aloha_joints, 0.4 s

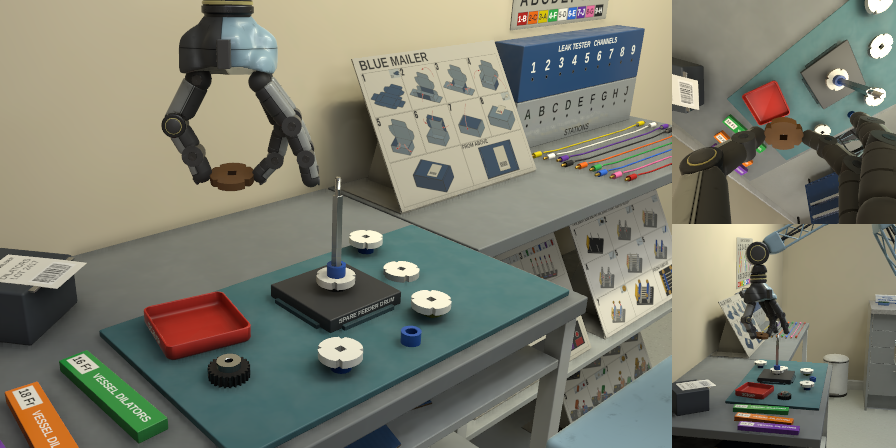R joints -2 24 16 97 -2 63 145, 674 177 225, -9 6 -99, -61 -79 1, 48, tips 0 -37 175, 30 95 176, 0 34 178, -30 95 176. Torso joints 502. Camera -60 639 505, 70 -60 -38, -65 -76 2
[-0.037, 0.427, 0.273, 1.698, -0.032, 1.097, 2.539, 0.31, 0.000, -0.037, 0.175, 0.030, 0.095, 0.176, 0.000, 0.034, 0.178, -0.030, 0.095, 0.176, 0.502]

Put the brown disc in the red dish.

[-0.238, 0.509, 0.135, 1.752, -0.073, 0.883, 2.974, 0.22, 0.000, -0.021, 0.171, 0.030, 0.094, 0.176, 0.000, 0.011, 0.171, -0.030, 0.095, 0.176, 0.502]
